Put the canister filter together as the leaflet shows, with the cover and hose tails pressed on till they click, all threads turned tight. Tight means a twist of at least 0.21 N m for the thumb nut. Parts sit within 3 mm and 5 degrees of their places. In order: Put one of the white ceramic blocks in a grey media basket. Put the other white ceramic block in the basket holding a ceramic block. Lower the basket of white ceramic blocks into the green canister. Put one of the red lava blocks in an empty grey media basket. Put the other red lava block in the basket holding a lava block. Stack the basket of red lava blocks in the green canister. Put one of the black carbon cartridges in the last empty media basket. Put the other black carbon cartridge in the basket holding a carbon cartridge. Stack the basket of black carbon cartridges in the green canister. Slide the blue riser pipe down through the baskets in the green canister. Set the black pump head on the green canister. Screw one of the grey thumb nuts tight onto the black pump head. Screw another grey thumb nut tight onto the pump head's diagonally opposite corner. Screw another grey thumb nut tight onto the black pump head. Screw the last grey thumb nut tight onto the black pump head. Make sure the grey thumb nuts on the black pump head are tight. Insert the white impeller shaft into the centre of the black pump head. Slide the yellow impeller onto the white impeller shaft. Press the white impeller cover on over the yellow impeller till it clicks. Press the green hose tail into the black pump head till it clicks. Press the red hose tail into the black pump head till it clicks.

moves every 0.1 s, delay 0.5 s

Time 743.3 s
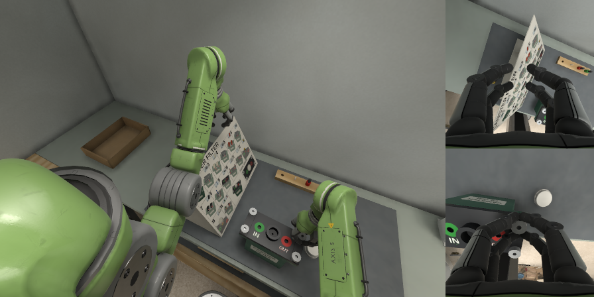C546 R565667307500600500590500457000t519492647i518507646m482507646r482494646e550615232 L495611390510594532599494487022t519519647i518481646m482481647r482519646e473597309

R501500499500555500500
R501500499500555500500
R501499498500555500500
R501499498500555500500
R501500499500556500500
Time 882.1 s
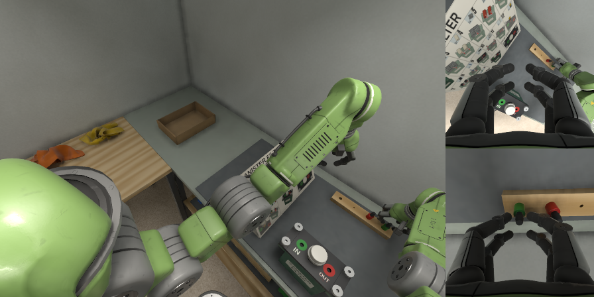C546 R664690328520596519432500573024t518480646i518520647m482520647r482480647e596612265 L581614348528594520595476481018t519517647i518483647m482483647r482517646e507592297

Rt500504500i500495500m500495500r500505500
Rt500504500i500495500m500495500r500505500
Rt500499500i500500499m500495500r500505500
Ri500500499m500495500r500505500
Rm500495500r500505500
Rt500502499i500497499m500498499r500502499
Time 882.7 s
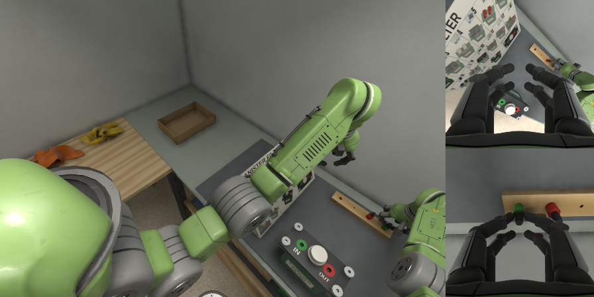C546 R664690328520596519432500573014t518484646i518515647m482515647r482485647e596612265 L581614348528594520595476481018t519517647i518483647m482483647r482517646e507592297

Rt500506498i500492497m500494497r500506497
hold
Rt500504499i500494498m500496498r500504498
Ri500494498
hold
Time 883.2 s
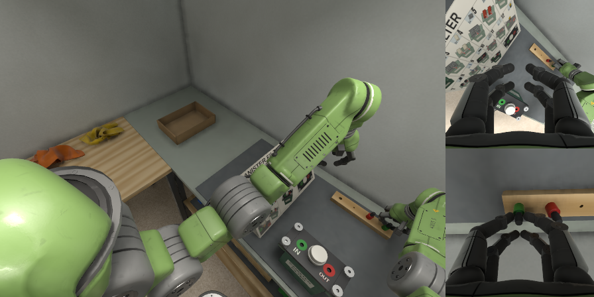C546 R664690328520596519432500573014t518484647i518514647m482507647r482492647e596612265 L581614348528594520595476481018t519517647i518483647m482483647r482517646e507592297

Rt500504499m500496498r500504498
Ri500493498
Rm500495498r500505498
Rt500505498
hold
Ri500492497
Rm500494497r500506497
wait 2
R498492500i500491496r500506497
R498484500t500506497m500494497r500507497
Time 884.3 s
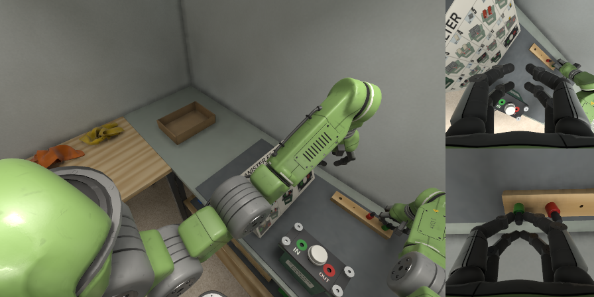C546 R664690328520596519432500573010t518486646i518512646m482506646r482494646e596612265 L581614348528594520595476481018t519517647i518483647m482483647r482517646e507592297

R498480500m500493497
R498480500
R498474500i500491497
R497468499r500508497
R491471498499498500500t500507497i500490496m500492496r500508496
R483478497499496501500t500508498i500488496m500491496r500510496
R470483494499494501500t500508497i500488495
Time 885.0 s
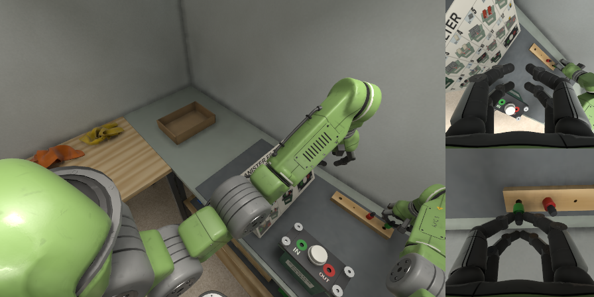C546 R664684329520596519432500573010t518486646i518512646m482506645r482494645e595612264 L581614348528594520595476481018t519517647i518483647m482483647r482517646e507592297

R458485491499491502500m500490496
R449485489498488502500
R445483488498486502500
R442483488498485502500
R443483488499485503500
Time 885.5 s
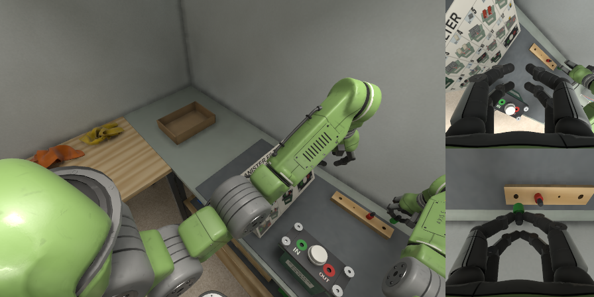C546 R659670328519596519429500570009t518486646i518512646m482506645r482494645e592612263 L581614348528594520595476481018t519517647i518483647m482483647r482517646e507592297

R444483488499484503500
R444482488499482502500
R443482488499481501500
R443482488499480501500
R443483487500479501500
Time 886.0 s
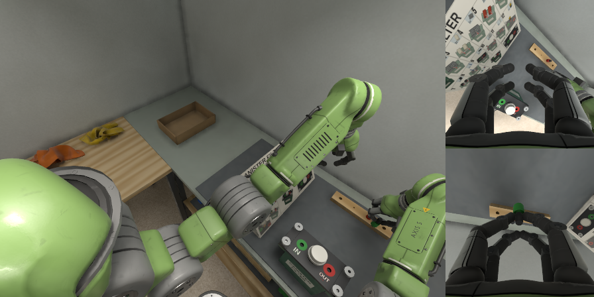C546 R631662322512597521414500552009t518487646i518512646m482506646r482494646e577620253 L581614348528594520595476481018t519517647i518483647m482483647r482517646e507592298

R444484487500477501500
R443486487500474501500
R443489486501472501500
R444493485502469500500
R448496485502468500500
